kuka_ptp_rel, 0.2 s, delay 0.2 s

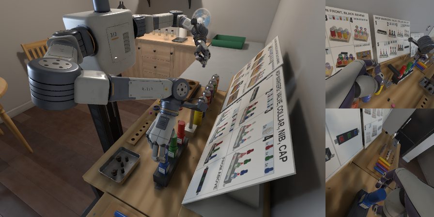R joints 93 45 -109 103 68 -106 148, 523 -316 144, 1 -3 -100, 0 -100 3, 36, tips 11 21 124, 24 72 125, 6 72 125, -10 42 60, -22 41 54. L joints 90 76 -95 121 121 -33 24, 455 154 284, -26 -72 -64, -94 34 0, 0, tips 33 -78 95, 28 -110 121, 5 -40 64, -9 -38 59, -22 -37 55. Torso joints 779. Base. Camera 684 -635 601, -37 71 -60, 89 46 -1

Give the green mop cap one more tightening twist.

R: PTP_REL {A1 2.05, A2 1.62, A3 0.51, A4 2.63, A5 -0.34, A6 -0.76, A7 -2.84}
R: GRIP(59.8)
R: SET_thumb({thumb_x 0.4, thumb_y -1.7, thumb_z -0.2})
R: SET_index({index_x -0.3, index_y 1.3, index_z 0.0})
R: SET_middle({middle_x 0.0, middle_y 1.7, middle_z 0.0})
R: SET_ring({ring_x 0.0, ring_y 0.2, ring_z 1.0})
R: SET_little({little_x 0.0, little_y -0.6, little_z 1.1})
L: PTP_REL {A1 -0.04, A2 -0.01, A3 -0.07, A4 0.09, A5 -0.15, A6 0.13, A7 0.08}
SET_torso({t1 0.8})
